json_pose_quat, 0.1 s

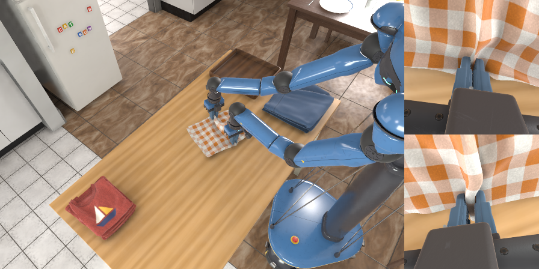R 679 -168 20, 1 1 -100, 67 74 2, 13. L 538 -41 20, 1 2 -100, -68 -73 -2, 6. Base. Camera 396 805 1213, 20 -56 -80, -95 -31 -2
{"right": {"position": [0.679, -0.168, 0.020], "rotation": [0.003, 0.358, 0.934, 0.008], "gripper": 0.013}, "left": {"position": [0.538, -0.041, 0.020], "rotation": [0.009, -0.930, 0.367, -0.001], "gripper": 0.006}, "base": [0.000, 0.000, 0.000]}

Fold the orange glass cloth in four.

{"right": {"position": [0.677, -0.171, 0.036], "rotation": [0.005, 0.358, 0.933, 0.024], "gripper": 0.006}, "left": {"position": [0.535, -0.041, 0.037], "rotation": [0.028, -0.933, 0.359, -0.006], "gripper": 0.000}}
